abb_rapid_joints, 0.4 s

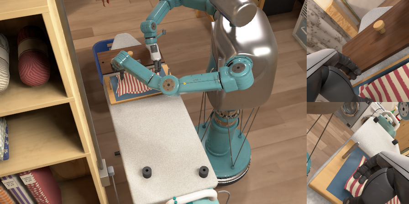R joints 85 45 -90 106 107 -58 -50, 414 -106 923, 0 0 -100, -22 98 0, 42, tips 15 18 124, 21 76 125, 4 75 125. L joints 76 -2 -59 47 67 -62 -24, 616 -56 924, 0 0 -100, -48 88 0, 54, tips 15 -12 125, 21 -81 126, 4 -81 126. Torso joints 304. Base. Camera 439 1228 2224, 0 -64 -77, -100 1 -1
T_ROB_R: MoveAbsJ [84.8,45.0,-89.6,106.1,106.6,-58.0,-50.4], vmax, fine, tool0;
T_ROB_R: g_MoveTo 42.1;
T_ROB_R: Set_thumb [15.2,18.2,124.1];
T_ROB_R: Set_index [21.2,75.5,125.2];
T_ROB_R: Set_middle [3.9,75.1,125.4];
T_ROB_L: MoveAbsJ [75.8,-1.6,-58.8,47.1,66.7,-61.6,-23.7], vmax, fine, tool0;
T_ROB_L: g_MoveTo 54.0;
T_ROB_L: Set_thumb [15.0,-12.3,124.5];
T_ROB_L: Set_index [20.8,-81.2,125.6];
T_ROB_L: Set_middle [4.1,-81.3,125.6];
Set_torso [303.6];
Set_base [0.0,0.0,0.0];

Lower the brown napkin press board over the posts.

T_ROB_R: MoveAbsJ [90.0,46.7,-86.3,106.7,110.1,-62.2,-46.3], vmax, fine, tool0;
T_ROB_R: g_MoveTo 42.3;
T_ROB_R: Set_thumb [15.2,18.4,124.1];
T_ROB_R: Set_index [21.2,75.4,125.3];
T_ROB_R: Set_middle [3.9,75.1,124.7];
T_ROB_L: MoveAbsJ [79.4,7.4,-57.5,62.0,69.2,-70.2,-15.6], vmax, fine, tool0;
T_ROB_L: g_MoveTo 54.1;
T_ROB_L: Set_thumb [15.1,-12.3,124.6];
T_ROB_L: Set_index [20.8,-81.4,125.5];
T_ROB_L: Set_middle [4.1,-81.5,125.6];
Set_base [0.1,0.0,0.0];
